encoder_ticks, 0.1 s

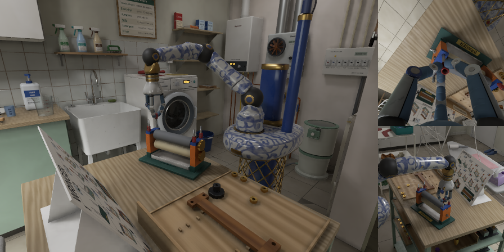R joints 74 48 74 85 -45 82 -102, 486 -252 210, 0 2 -100, -23 97 2, 8, tips 0 -6 146, 14 7 147, -13 7 147. Torso joints 567. Base. Camera 1005 517 444, -66 -69 -30, -72 69 1
2894,2594,2888,3016,1539,2976,885,8,0,-6,146,14,7,147,-13,7,147,567,0,0,2048

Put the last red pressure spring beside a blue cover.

2894,2595,2887,3018,1538,2973,885,0,0,-4,145,5,4,143,-4,5,143,567,0,0,2048
